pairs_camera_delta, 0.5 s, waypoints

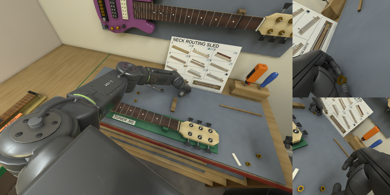R 491 194 397, 0 61 79, 8 -79 61, 18, tips 14 18 90, 14 61 91, 5 36 62, -8 34 55, -18 33 50. L 250 -13 777, 1 61 79, -93 30 -22, 11, tips 14 -21 91, 15 -52 92, 5 -37 62, -9 -33 56, -18 -33 50. Base. Head 33 52. Camera 617, 0 -61 -79

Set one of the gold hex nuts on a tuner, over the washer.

R: position x=+0 y=+0 z=+0 grip=+1 thumb thumb_x=+0 thumb_y=+0 thumb_z=+0 index index_x=+1 index_y=+0 index_z=+0 middle middle_x=+0 middle_y=+0 middle_z=+0 ring ring_x=+0 ring_y=+0 ring_z=+0 little little_x=+0 little_y=+0 little_z=-1 | L: position x=+0 y=+0 z=+0 grip=-7 thumb thumb_x=+1 thumb_y=-5 thumb_z=-2 index index_x=+1 index_y=+6 index_z=-2 middle middle_x=+0 middle_y=+0 middle_z=-2 ring ring_x=+0 ring_y=+0 ring_z=-2 little little_x=+1 little_y=+0 little_z=-2 | base forward=+0 left=+0 turn_left=+0.0
